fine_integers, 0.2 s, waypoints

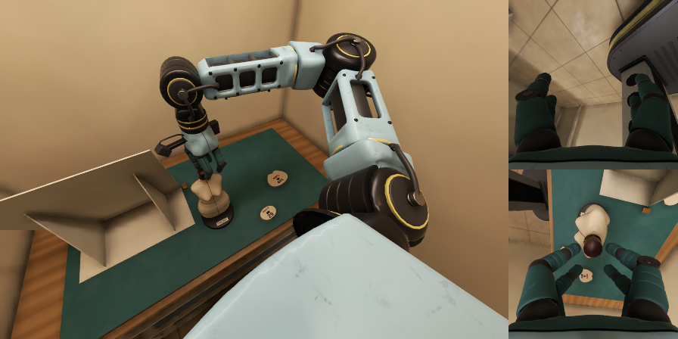R 404 -182 1127, 0 0 -100, 100 -5 0, 34, tips 18 -25 131, 19 25 131, -19 24 131, -19 -24 131. L -78 289 505, -42 -12 -90, 62 -76 -19, 112, tips 19 66 131, 19 -66 131, -19 -66 131, -19 66 131. Base. Head -46 50. Camera 105 -55 1479, 44 -46 -77, -72 -70 0
40447,-18150,112725,-22782,-21619,-47,3360,1836,-2472,13068,1857,2508,13072,-1857,2410,13097,-1857,-2445,13117,-7833,28940,50489,-28296,-10776,6939,11170,1857,6608,13105,1857,-6614,13101,-1857,-6614,13101,-1857,6610,13103,0,0,0,-7974,8800

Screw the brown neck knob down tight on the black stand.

41536,-17851,112658,-14892,-27727,-39,3328,1835,-2521,13068,1857,2524,13066,-1857,2378,13057,-1857,-2426,13077,-7859,28937,50488,-28294,-10782,6958,11170,1857,6608,13105,1857,-6616,13100,-1857,-6615,13100,-1857,6610,13103,1,0,2,-7972,8800
